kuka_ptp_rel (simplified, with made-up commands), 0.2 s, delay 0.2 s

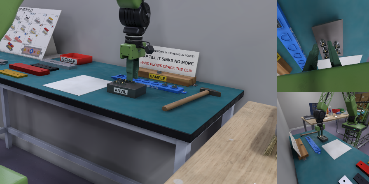R joints -2 38 109 0 33 92, 811 28 48, 0 0 -100, -100 0 0, 28. Torso joints 555. Camera -125 -510 338, 84 46 -30, 49 -87 5

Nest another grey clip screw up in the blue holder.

PTP_REL {A1 0.00, A2 0.14, A3 0.05, A4 0.01, A5 -0.18, A6 0.00}
